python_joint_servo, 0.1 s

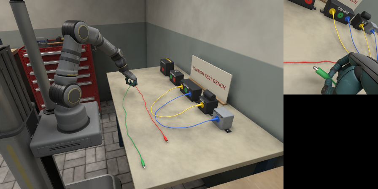R joints -46 20 1 109 -33 50 112, 392 264 57, -9 22 -97, 73 -65 -21, 0, tips 15 30 90, 16 45 91, 5 36 55. Torso joints 493. Base. Camera 213 -725 535, 21 85 -47, 97 -26 -3
arm.servo_j([-0.807, 0.347, 0.015, 1.899, -0.580, 0.878, 1.961])
arm.gripper.move(0.000)
arm.move_thumb(0.015, 0.030, 0.090)
arm.move_index(0.016, 0.045, 0.091)
arm.move_middle(0.005, 0.036, 0.055)
torso.move(0.493)
base.move(0.000, 0.000, 0.000)

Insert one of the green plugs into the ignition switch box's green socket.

arm.servo_j([-0.703, 0.420, -0.024, 1.768, -0.420, 0.959, 1.984])
arm.move_thumb(0.016, 0.037, 0.087)
arm.move_index(0.017, 0.039, 0.088)
arm.move_middle(0.005, 0.036, 0.054)
